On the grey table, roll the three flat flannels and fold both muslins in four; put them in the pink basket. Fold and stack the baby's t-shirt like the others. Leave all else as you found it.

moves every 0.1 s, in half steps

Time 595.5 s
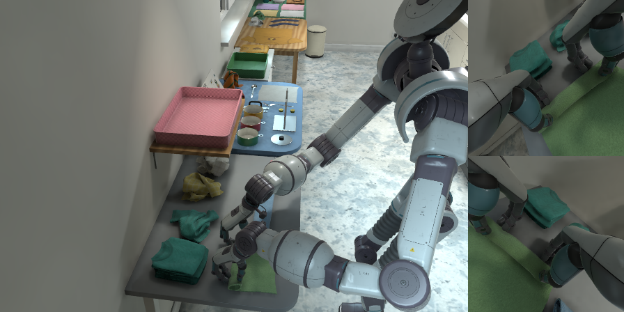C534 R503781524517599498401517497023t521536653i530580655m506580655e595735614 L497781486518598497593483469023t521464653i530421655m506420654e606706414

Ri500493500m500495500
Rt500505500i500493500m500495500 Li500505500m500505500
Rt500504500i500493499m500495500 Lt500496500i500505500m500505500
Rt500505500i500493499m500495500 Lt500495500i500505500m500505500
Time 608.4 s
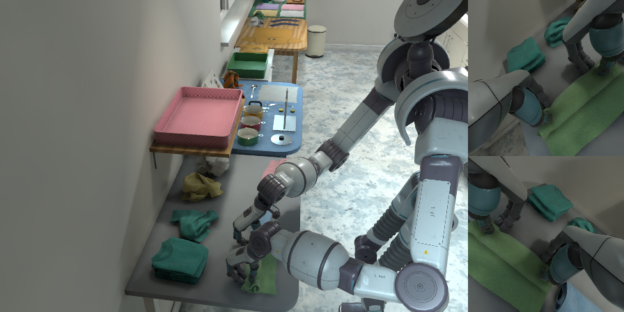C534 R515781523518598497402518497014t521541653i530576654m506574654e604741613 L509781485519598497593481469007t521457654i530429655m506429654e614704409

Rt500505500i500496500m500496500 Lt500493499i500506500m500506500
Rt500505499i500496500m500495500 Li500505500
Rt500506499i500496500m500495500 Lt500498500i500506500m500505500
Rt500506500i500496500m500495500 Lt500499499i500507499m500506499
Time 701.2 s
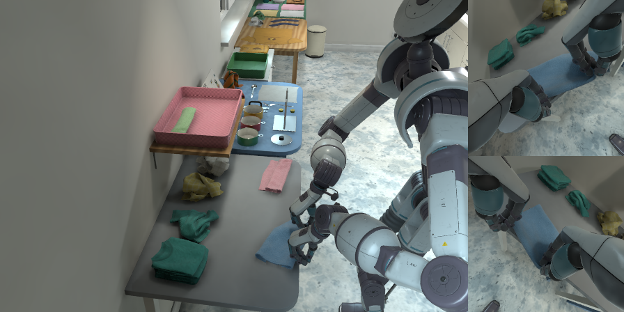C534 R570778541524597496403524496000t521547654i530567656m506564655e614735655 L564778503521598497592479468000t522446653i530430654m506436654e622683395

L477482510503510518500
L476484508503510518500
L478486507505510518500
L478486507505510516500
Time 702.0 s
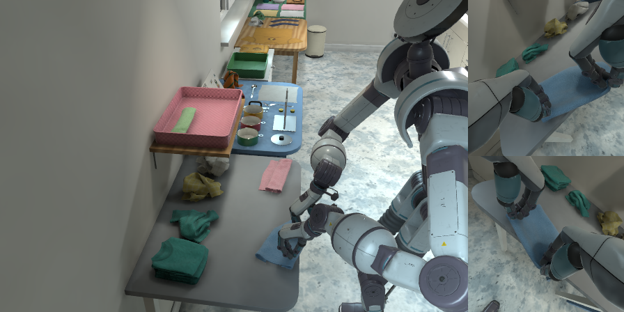C534 R570778541524597497403524496000t521547654i530567656m506564655e614735655 L551774506506600499591494459000t522446653i530430654m506436654e621684396

L460506505
L460506505500500502500
L462506507
L462506505
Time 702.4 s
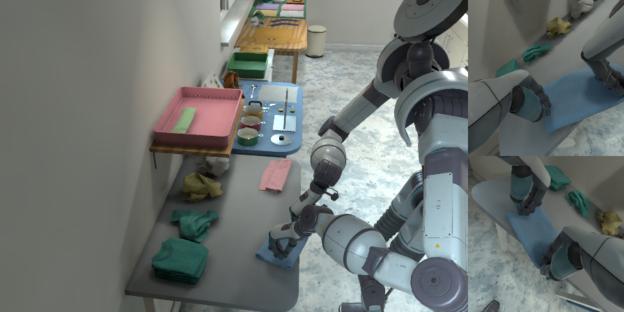C534 R570778541524597497403524496000t521547654i530567656m506564655e614735655 L543776507505600499591495459000t522446653i530430654m506436654e618688398

L474508504e487508509
L488514501
L496514500
L500516500
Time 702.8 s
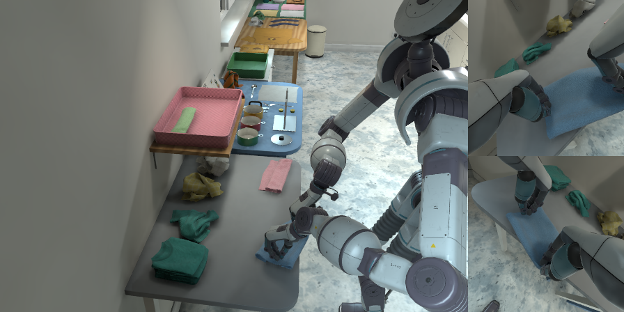C534 R570778541524597497403524496000t521547654i530567656m506564655e614735655 L540778507505600499591495459000t522446653i530430654m506436654e617690400

L498514500
L498516500
L498516500
L500514500
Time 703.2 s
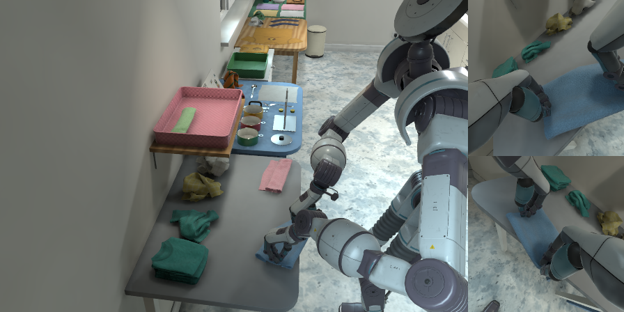C534 R570778541524597497403524496000t521547654i530567656m506564655e615735655 L540781507505600499591495459000t522446653i530430654m506436654e617692401

L508508499t500497499i500502499
L518504497t501493498i500504499m500502499
L526502496
L528502496
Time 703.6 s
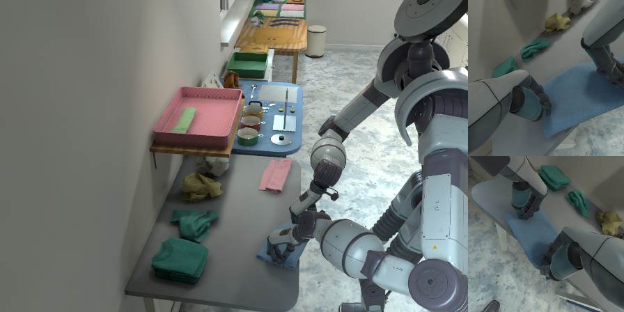C534 R570778541524597496403524496000t521547654i530567656m506564655e614735655 L544782507505600499591495459000t522445653i530430654m506437654e619691400

L530502496i500504499m500503499
L528502496
L528502496i499505498
L528502496
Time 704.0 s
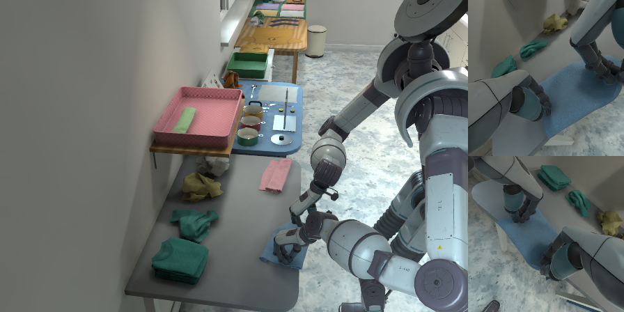C534 R570778541524597496403524496000t521547654i530567656m506564655e615735655 L549782506505600499591495459000t522445653i530431654m506437654e621689398

L528502496
L526502496
L516502497
L508502499
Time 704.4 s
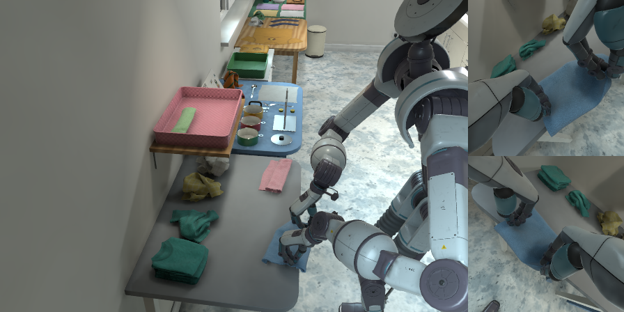C534 R570778541524597496403524496000t521547654i530567656m506564655e615735655 L553782505505600499591495459000t522445653i529431654m506437654e623688397

hold
hold
hold
hold
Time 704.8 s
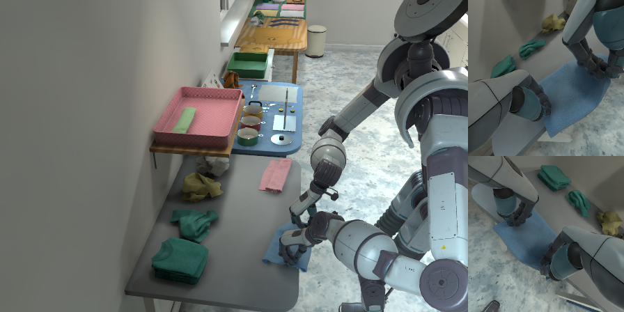C534 R570778541524597497403524496000t521547654i530567656m506564655e615735655 L553782505505600499591495459000t521445653i529431654m506438654e623688397

hold
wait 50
L496494500
L492486501
L490480501
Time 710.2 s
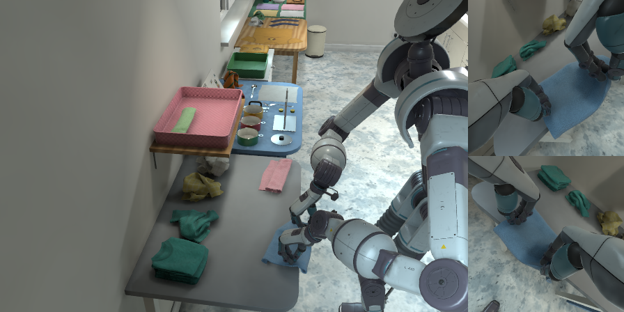C534 R570778541524597497403524496000t521547654i530567656m506564655e615735655 L552780506505600499591495459000t522445653i529431654m506438654e623687397

L488480501
L478486504
L468494504
L462500505t501495498i500504499m500500499
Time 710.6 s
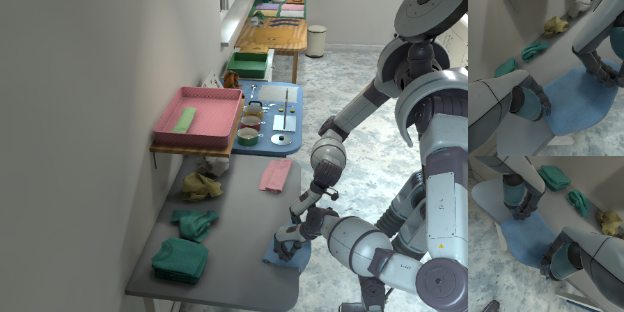C534 R570778541524597497403524496000t521547654i530567656m506564655e614735655 L548778506505600499591495459000t522445653i529431654m506438654e621687397

L462502505
L472504506m500501499
L488510503t500498499i500503499m500501500
L496512500t500500499i500501499m500500501
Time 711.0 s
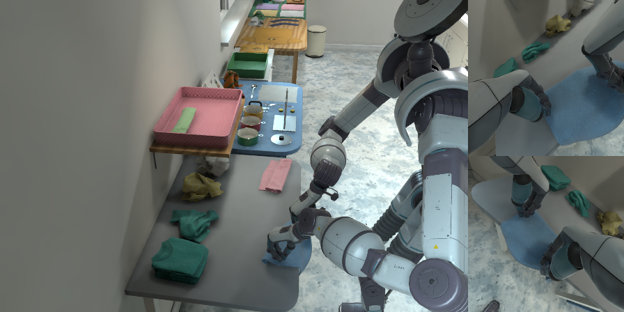C534 R570778541524597497403524496000t521547654i530567656m506564655e614735655 L543779507505600499591495459000t522446653i530431654m506437654e619690399

L496514500
L494514500i500501500
L496514500t500498500m500499500e494504502
L506508500
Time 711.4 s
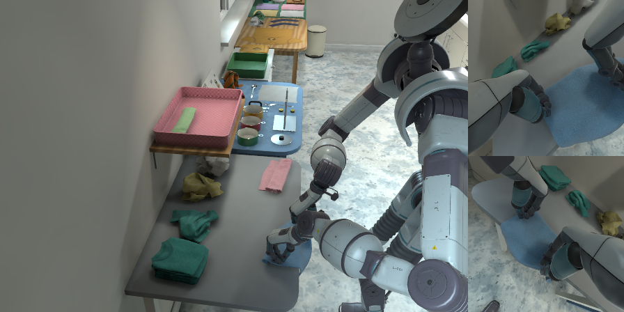C534 R570778541524597496403524496000t521547654i530567656m506564655e614735655 L542782507505600499591495459000t522446652i530431654m506437654e618692400

L518504499t500496499i500502499m500501499
L526502496t501493498i500505498m500502499
L526502496
L524502494
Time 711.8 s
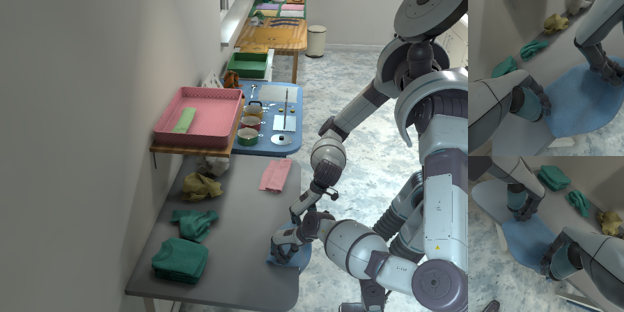C534 R570778541524597496403524496000t521547654i530567656m506564655e614735655 L547782506505600499591495459000t522445652i530431654m506438654e620690399

R500500500 L524502496
L524502496
L524502496
L524502496
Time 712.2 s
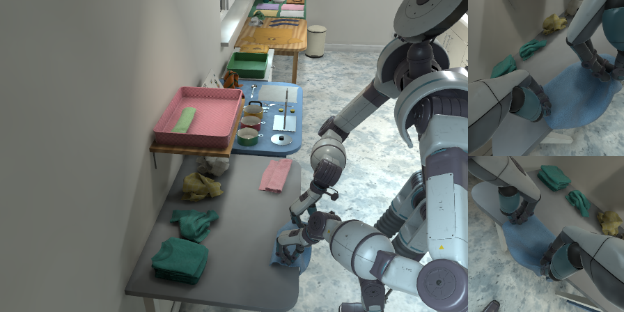C534 R570778541524597496403524496000t521547654i530567656m506564655e614735655 L551782506505600499591495459000t522445652i530431654m506438654e622688398

L522502496
L514502499
hold
hold
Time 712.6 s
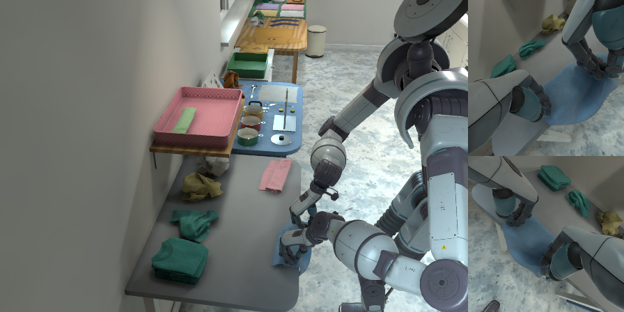C534 R570778541524597496403524496000t521547654i530567656m506564655e614735655 L554782505505600499591495459000t522445652i530431654m506438654e623688397

hold
hold
hold
hold
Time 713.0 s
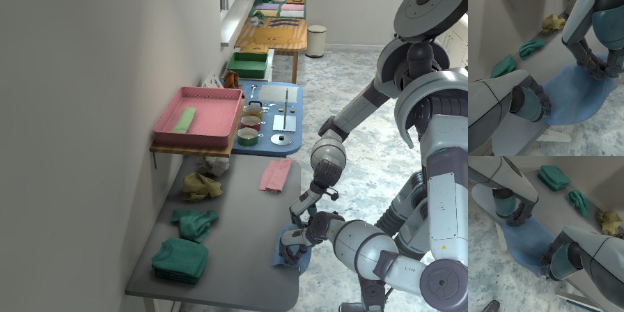C534 R570778541524597497403524496000t521547654i530567656m506564655e614735655 L554782505505600499591495459000t522445652i530431654m506438654e623688397

hold
hold
hold
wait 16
R498500500 L498502498
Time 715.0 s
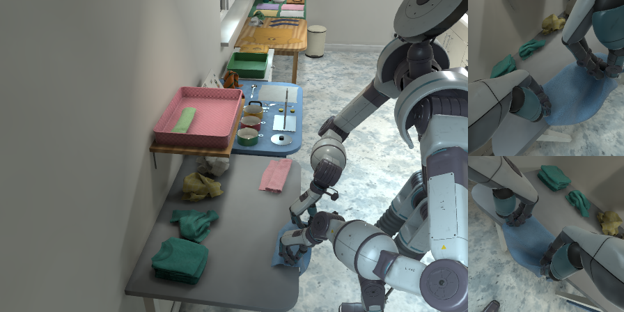C534 R570778541524597497403524496000t521547654i530567656m506564655e614735655 L554782505505600499591495459000t522445652i530431654m506438654e623688397

R492500501e490494503 L486502501
R484500503500500502500 L472502502
R480500503 L462502505
R478502504500500502500 L460502505
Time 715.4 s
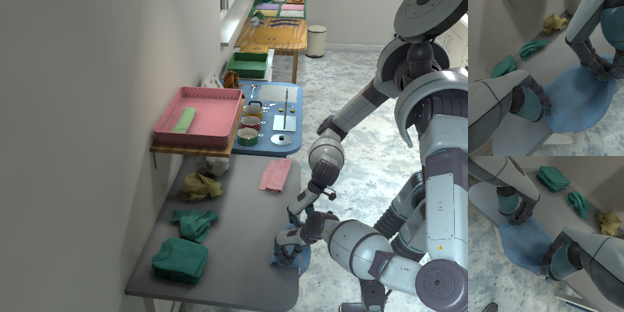C534 R568778541523597497403523496000t521547654i530567656m506564655e613734655 L548782506505600499591495459000t522445653i530431654m506438654e622689398

R480502501500500504500 L460502507
R480500503 L462500505
R482500503 L462502505
R478500504500500502500 L460502505
